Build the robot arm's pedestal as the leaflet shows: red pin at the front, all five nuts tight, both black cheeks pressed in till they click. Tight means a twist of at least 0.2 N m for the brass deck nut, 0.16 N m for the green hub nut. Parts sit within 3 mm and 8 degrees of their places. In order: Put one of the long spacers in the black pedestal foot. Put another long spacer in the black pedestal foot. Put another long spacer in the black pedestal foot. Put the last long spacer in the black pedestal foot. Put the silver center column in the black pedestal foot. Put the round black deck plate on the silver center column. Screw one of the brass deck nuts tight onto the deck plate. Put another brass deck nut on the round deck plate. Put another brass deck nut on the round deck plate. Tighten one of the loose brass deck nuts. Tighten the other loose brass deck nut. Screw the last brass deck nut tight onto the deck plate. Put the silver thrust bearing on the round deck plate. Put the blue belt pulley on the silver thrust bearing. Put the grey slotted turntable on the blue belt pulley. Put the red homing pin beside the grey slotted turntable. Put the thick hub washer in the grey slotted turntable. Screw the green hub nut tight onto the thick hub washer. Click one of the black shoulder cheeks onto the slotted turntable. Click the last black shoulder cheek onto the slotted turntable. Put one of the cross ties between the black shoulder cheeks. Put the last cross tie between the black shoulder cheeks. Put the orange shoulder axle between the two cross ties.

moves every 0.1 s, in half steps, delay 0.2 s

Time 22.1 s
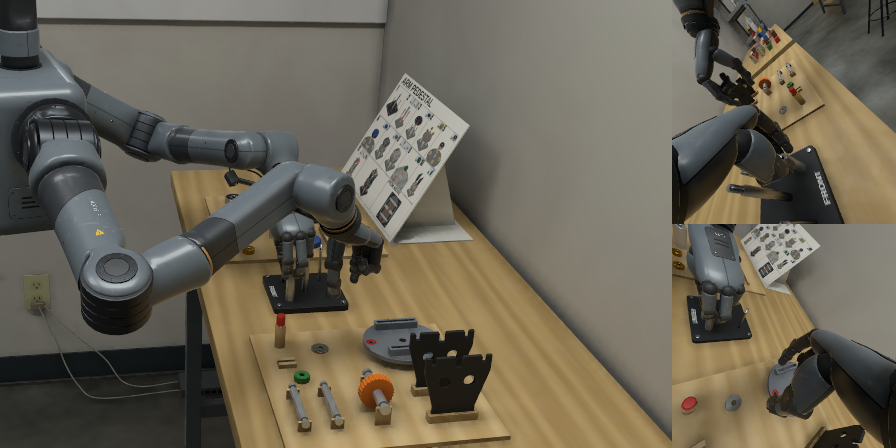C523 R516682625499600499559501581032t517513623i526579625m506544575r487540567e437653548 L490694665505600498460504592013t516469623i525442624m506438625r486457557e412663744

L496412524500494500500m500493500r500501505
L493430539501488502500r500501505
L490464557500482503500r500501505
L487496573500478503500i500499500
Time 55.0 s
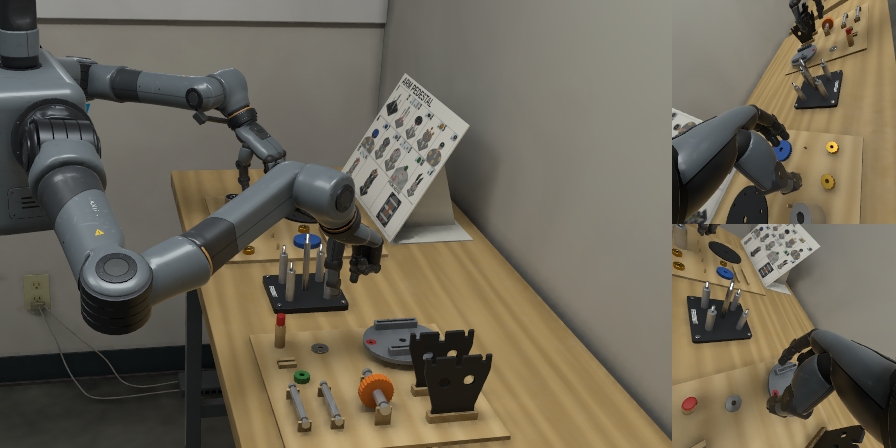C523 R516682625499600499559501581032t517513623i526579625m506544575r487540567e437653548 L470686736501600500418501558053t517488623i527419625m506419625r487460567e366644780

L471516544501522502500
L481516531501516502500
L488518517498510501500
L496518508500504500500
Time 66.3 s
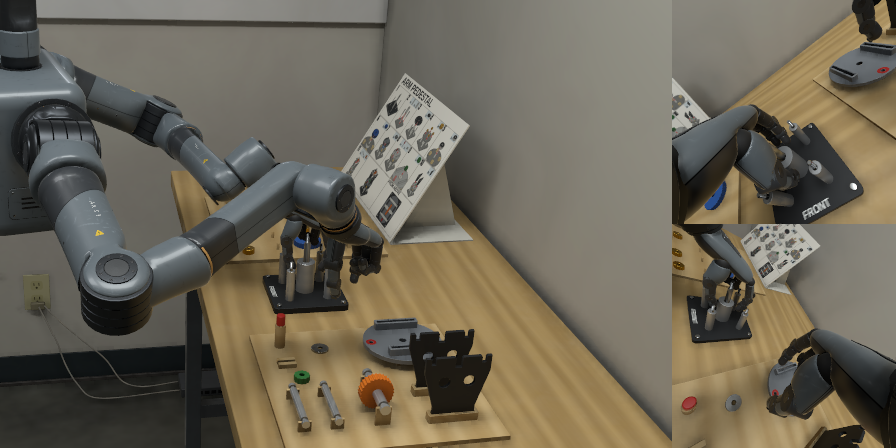C523 R516682625500600499559501581032t517513623i526579625m506544575r487540567e437653548 L498698676502600494403501477045t516482623i526428624m506413629r486457556e416656745

R498498501t500504500i500497500 L500496500m500491499
R499488508t500506500i500495500 L500480500m500491499
R501480517500502500500 L501460502m500491499
R499480534501506502500t500504500i500496500m500500499 L500440510m500491498
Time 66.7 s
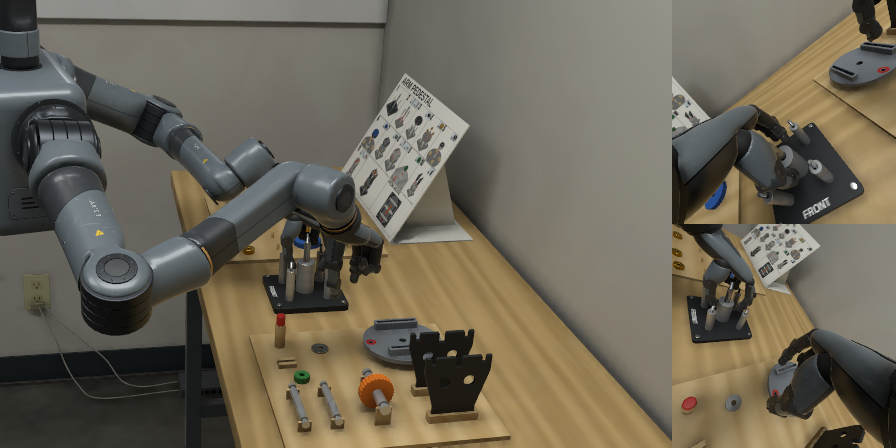C523 R516682625499600499559501581030t517515623i526578625m506544575r487540567e437652548 L498697676502600494403501477050t516481623i526427624m506402628r486457556e416656745

R499486552505510503500t501514498i499486497m500500497r500500498 L498432520m500491498
R500496572507512505500t500502500i500496500m500500499r500501500 L497454538497500500500m500491498
R499506588507514505500t500498500i500502500m500500501r500500501 L498484558496498501500m500492498e473492540
R500512598507518505500r500500501 L497502582493498501500m500492497e458498552
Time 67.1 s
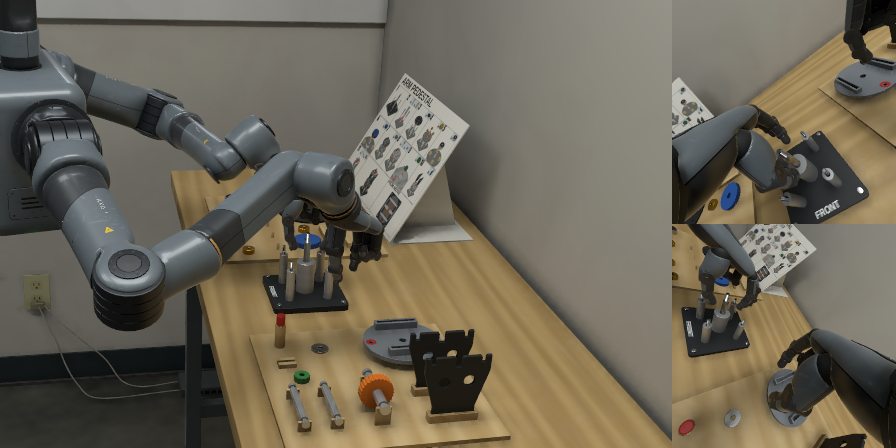C523 R516679634498600501564501577015t517524623i525568624m506544573r487540566e444652552 L498685679503600494403501477056t516481623i526427624m506391626r486457556e416652749

R498514605507518505500 L495508599492498499500m500492497e443502559
R495512607507518505500 L493510609492498499500m500492497e434504559
R495510607509518505500 L493508612492498499500m500492496e433498554
R493512606509520505500 L492510614490498500500m500492496e432494550
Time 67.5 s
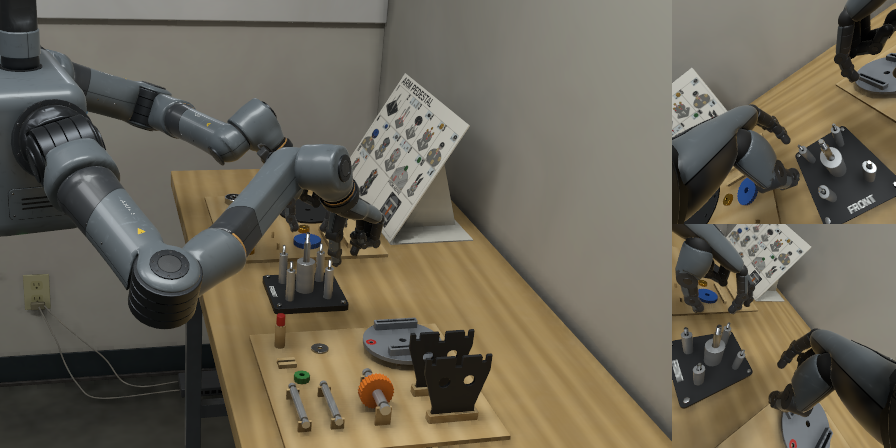C523 R516681655494600506573500569023t517519623i526573625m506544575r487540567e455657564 L498685697503599489403500475061t516481623i526427624m506381623r486457556e405652761

R492514604508520507500 L492510614490498500500m500492496e436490545
R490514606508518507500 L494510616492498499500m500494497
R489514604508518504500 L492510614492498499500m500495497
R489512604508518504500 L492510614492498499500m500496498
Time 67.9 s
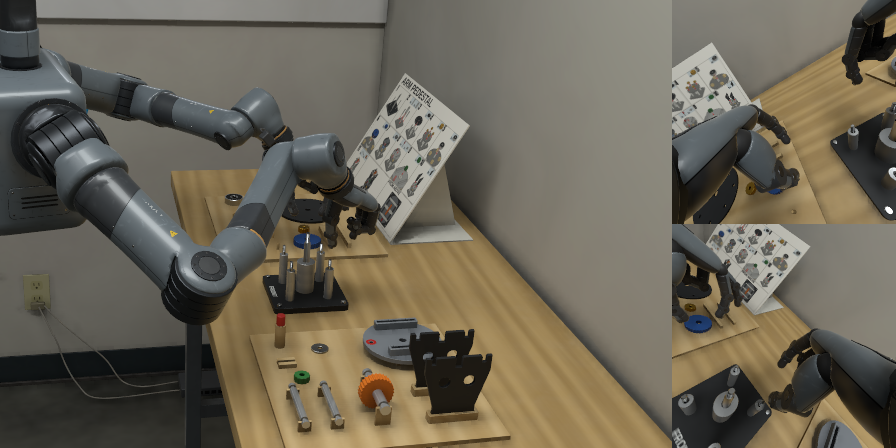C523 R515684678491599513582500557023t517519623i526573625m506544575r487540567e463665582 L497687721503598481403498474066t516481623i526427624m506371618r486457556e391650771

R485514602507518505500 L494510613492498499500
R485514602508520507500 L494510613490498500500
R485514602509520505500 L492510614490498500500m500498499
R482512602508518504500 L492510614492498499500e479480512
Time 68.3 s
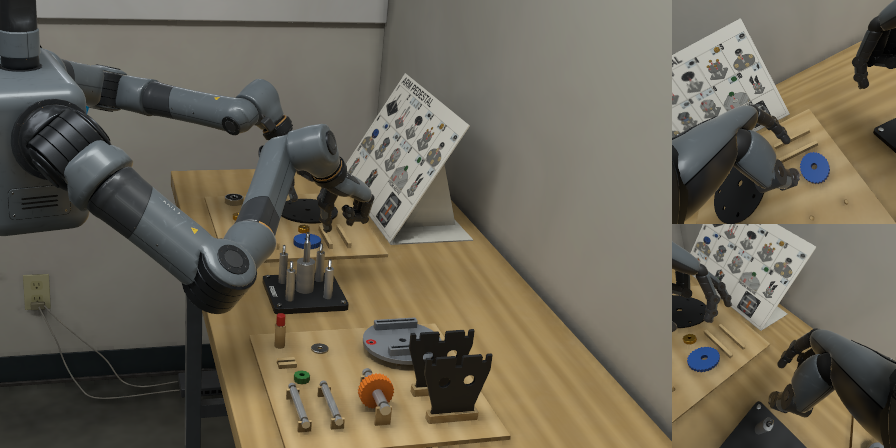C523 R513687701489598519589501546023t517519623i526573625m506544575r487540567e466669601 L496689746504597475404497473068t516481623i526427624m506366616r486457556e382648776

R480512599507518505500 L492508614492496499500
R478514600508520507500 L492508614492496499500m500499500
R478514600509520505500 L493512612492498499500m500499500
R477514599509518505500 L494512603493498501500
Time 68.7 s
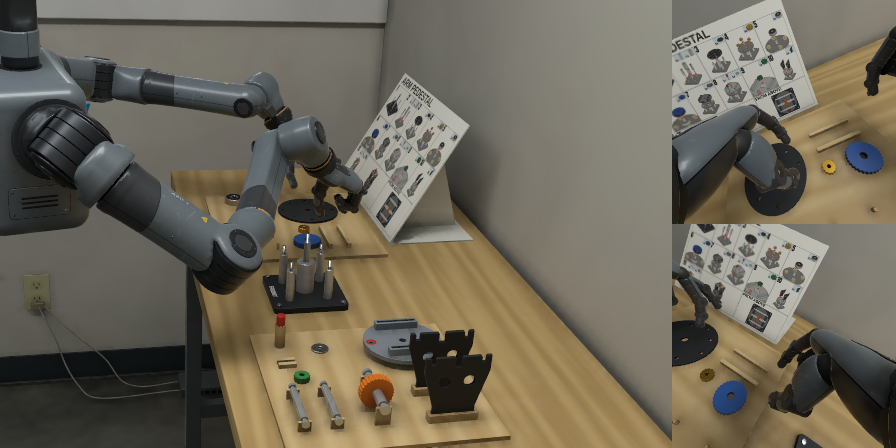C523 R510689723489596526595502532023t517519623i526573625m506544575r487540567e465669621 L495691770505595468404495472069t516481623i526427624m506365615r486457556e379644777

R477514596507518505500e487474580 L495514589493498501500
R480516586507516505500e493464570 L496530568
R484518572507514505500e485472561 L496546549497498500500
R487534554505512503500e478488549 L497550528
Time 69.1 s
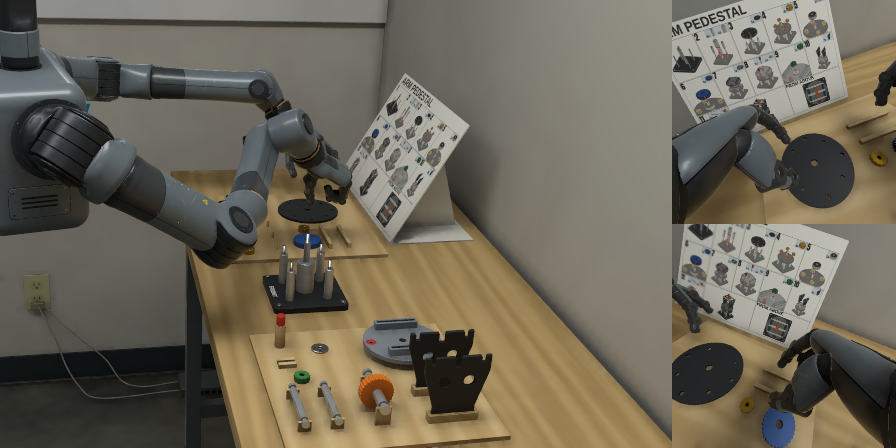C523 R505692745489594533598505519023t517519623i526573625m506544575r487540567e463664639 L495693792506592462404494471069t516481623i526427624m506364615r486457556e383645776

R490550539504508502500 L499540511
R495552522503506500500 L500524503
R498540507
R500520500
